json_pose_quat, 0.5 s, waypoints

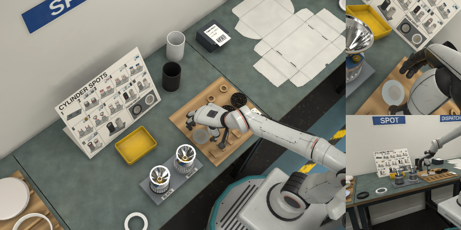R 512 46 63, 0 0 -100, 100 9 0, 84, tips 21 14 176, 33 119 178, 8 119 178, -14 57 94, -31 55 84. Base. Camera 214 678 1566, 26 -36 -89, -76 -65 4
{"arm": {"position": [0.512, 0.046, 0.063], "rotation": [0.002, 0.674, 0.739, 0.000], "gripper": 0.084, "thumb": [0.021, 0.014, 0.176], "index": [0.033, 0.119, 0.178], "middle": [0.008, 0.119, 0.178], "ring": [-0.014, 0.057, 0.094], "little": [-0.031, 0.055, 0.084]}, "base": [0.000, 0.000, 0.000]}

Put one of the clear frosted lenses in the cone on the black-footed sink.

{"arm": {"position": [0.511, 0.045, 0.026], "rotation": [0.002, 0.673, 0.739, 0.000], "index": [0.034, 0.120, 0.178], "middle": [0.008, 0.120, 0.178], "little": [-0.030, 0.055, 0.084]}}
